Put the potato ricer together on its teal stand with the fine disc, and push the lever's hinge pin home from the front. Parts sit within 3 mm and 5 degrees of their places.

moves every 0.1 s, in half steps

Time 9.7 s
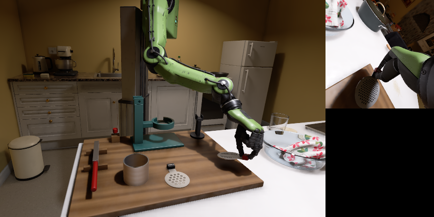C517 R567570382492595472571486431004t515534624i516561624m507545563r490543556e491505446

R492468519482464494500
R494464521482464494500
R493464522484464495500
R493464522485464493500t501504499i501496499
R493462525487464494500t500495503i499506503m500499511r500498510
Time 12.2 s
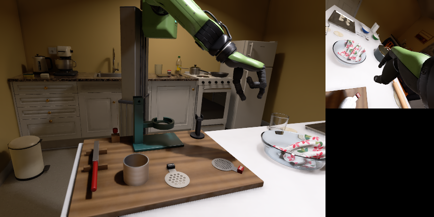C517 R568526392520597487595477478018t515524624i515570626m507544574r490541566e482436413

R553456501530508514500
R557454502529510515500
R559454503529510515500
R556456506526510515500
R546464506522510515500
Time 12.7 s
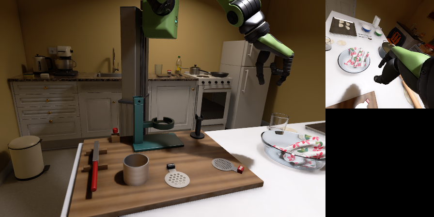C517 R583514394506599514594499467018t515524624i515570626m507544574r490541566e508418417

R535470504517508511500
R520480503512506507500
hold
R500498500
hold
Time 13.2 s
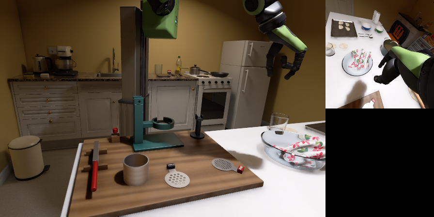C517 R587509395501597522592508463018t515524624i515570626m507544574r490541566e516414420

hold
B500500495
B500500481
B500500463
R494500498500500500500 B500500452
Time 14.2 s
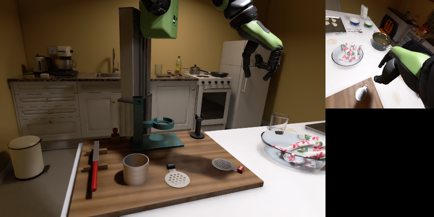C517 R564509381504597522586508450018t515524624i515570626m507544574r490541566e498414417

hold
hold
hold
hold
hold
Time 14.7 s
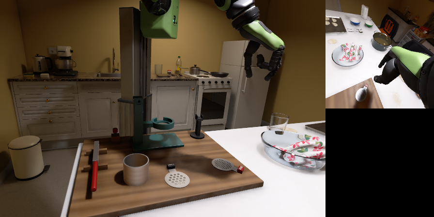C517 R565509382504597522586508450018t515524624i515570626m507544574r490541566e498414417

R503500502
hold
hold
R498502499
R500510500e500512500
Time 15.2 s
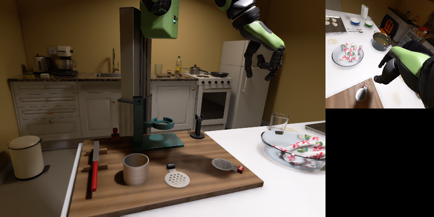C517 R566509382504597522586508450018t515524624i515570626m507544574r490541566e499414417

R502522501e498522499
R502532501e498534499
R501540498e500540500
R500548500e500546500
R500554500e503548500
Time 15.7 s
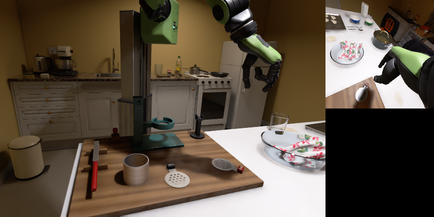C517 R565519382504598522586508450018t515524624i515570626m507544574r490541566e498423417

R500556500e504548501
R503552500e503548500
R503550500e503546500
R501548498e500546500
R501548498e500546500
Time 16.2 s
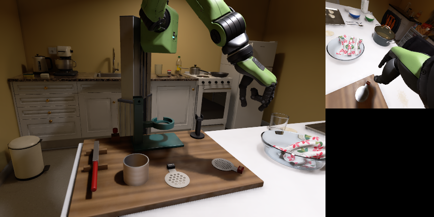C517 R565532382503598521586508450018t515524624i515570626m507544574r490541566e499436417

R501546498e500546500
R503546500e500546500
R503548500e500546500
R502548501e500546500
R500550500e500546500
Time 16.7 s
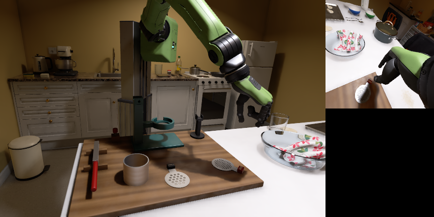C517 R565544382503598521586508450018t515524624i515570626m507544574r490541566e499448417

R501550498e500546500
R501548498e500546500
R503548500e500546500
R501548498e500546500
R501550498e500546500
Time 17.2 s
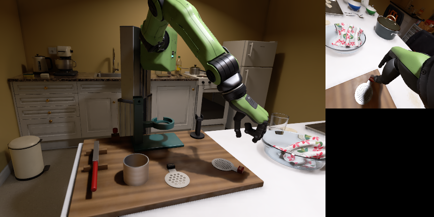C517 R565556382503598521586508450018t515524624i515570626m507544574r490541566e499461417

R501548498e500546500
R502548501e500546500
R502546501e500546500
R501542498e497544500
R501532498e496540499
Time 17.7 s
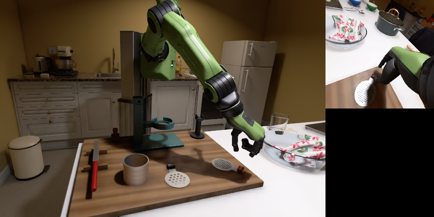C517 R565569382503598522586508450018t515524624i515570626m507544574r490541566e499473417

R500522500e497528500
R500512503e497514500
R499504502
R499500502
hold
hold
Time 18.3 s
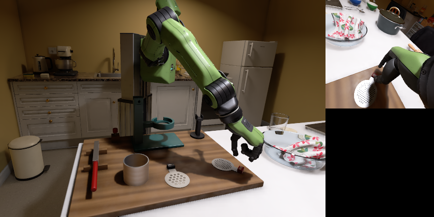C517 R566572382504597522586508450018t515524624i515570626m507544574r490541566e498477417

R500506500
R499510502499502502500
R499518502498506503500
R500524503495508503500
R500528503493508505500
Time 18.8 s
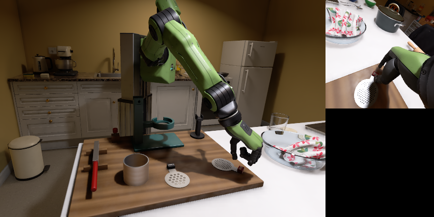C517 R565576382503598519584508447018t515524624i515570626m507544574r490541566e500478417

R500532503495506506500t500504500i499496500
R502528501495506506500t500505499i500496499
R502524501496506505500t500503500i500497500
R500520500498504503500t500503499i500497499
R500514500498504503500t501507499i501493499m500500497r500500498
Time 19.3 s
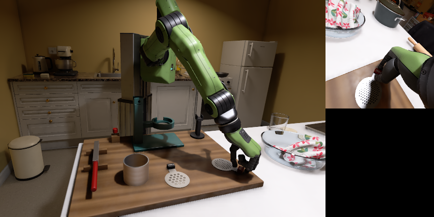C517 R565583382499599516581510442010t515529624i515565625m507544574r490541566e505480418

R500508500t500501500i500499500m499500500r500499500
Rt500504499i500496499m500500499r500500499
Rt499497501i499503501m500500502r500500501
Ri499503501m500500501
Rt500496501i500499501
Rt500498500i500496500
Ri501495500
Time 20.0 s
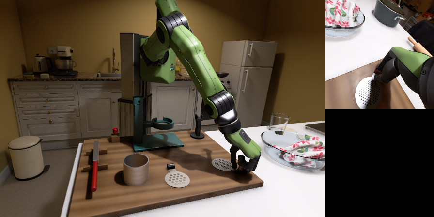C517 R565583382499599516581510442010t515528624i515562626m506543574r490540566e506480418

Ri501494500
Ri501495500
Ri500494500
Rt500503500i500497499
Rt501509498i501493497m500500498r500500499
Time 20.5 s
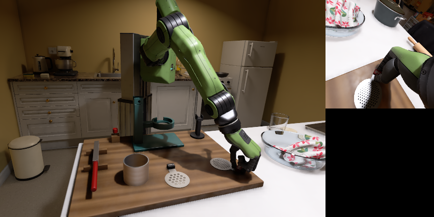C517 R565583382499599516581510442007t515528624i516556626m506543574r490540566e506480418

Rt501514496i502490495m500500497r500500497
Rt501514496i502489495m500500497
Ri502488496m500500497r500500497
Rm500500497r500500497
Rm500500497
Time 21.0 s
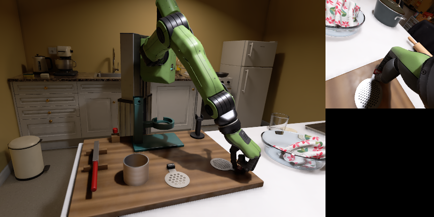C517 R565583382499599516581510442005t515530624i516556625m506544570r490541562e506480418

Rm500500497r500500497
hold
R502498501m500500497r500501497
R500490500502500497500
R500480500505500497500m500500497r500501498
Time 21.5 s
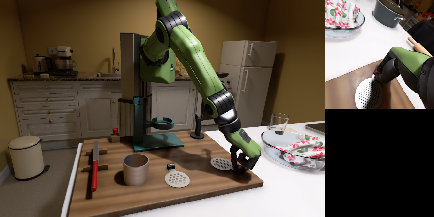C517 R565582382500599517581510442005t515530624i516556625m506544565r490541557e506480418

R498476499507498495500
R498476499507498495500
R500484500m500501499r500501499
hold
hold
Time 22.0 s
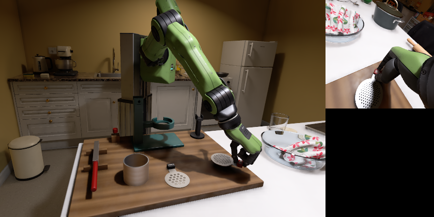C517 R565578382503598520582510443006t515530624i516556625m507545563r490543556e502479417

hold
R496494502500492500500
R491488505500482500500
R487482507500474500500
R485478509502468501500
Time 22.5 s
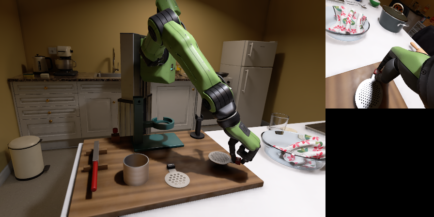C517 R563576383500598520589510455006t515530624i516556625m507545563r490543556e499478417

R486476512502464501500
R484476513500460500500
R483476515500460500500
R483476515500460500500
R486476514500460497500
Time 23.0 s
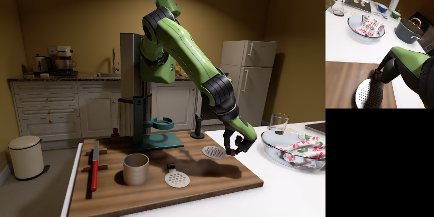C517 R559570386493598519598510485006t514530624i516556625m507545563r490543556e495477416

R485476516500460497500
R483476515501460498500
R482478514501460498500
R483478515501460498500
R484478513500460497500
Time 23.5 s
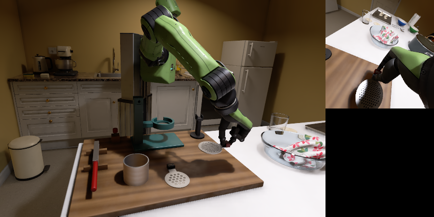C517 R554564390489598515597507524006t514530624i516556625m507545563r490543556e494477416

R484478513500460497500
R483478512501460498500
R481478511501460498500t503513497
R484478510501460498500
R484480510501460498500
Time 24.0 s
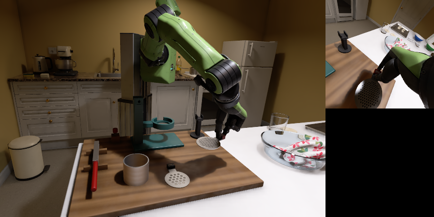C517 R550558392487599511582505557006t515530624i516556625m507545563r490543556e496476417

R484480510501460498500
R484480508502460497500
R487480507502460497500
R488480506504460498500
R491480505504460498500
